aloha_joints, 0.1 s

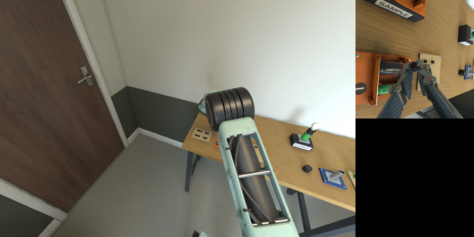R joints -44 57 -13 76 -42 56 28, 630 197 91, 41 -56 -72, 41 -59 70, 11. Torso joints 336. Base. Camera -9 179 699, 63 39 -67, 53 -85 0
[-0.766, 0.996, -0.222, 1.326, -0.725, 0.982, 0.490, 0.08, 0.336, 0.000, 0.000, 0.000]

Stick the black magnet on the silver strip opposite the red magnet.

[-0.770, 1.031, -0.182, 1.256, -0.734, 1.056, 0.340, 0.00, 0.336, 0.000, 0.000, 0.000]
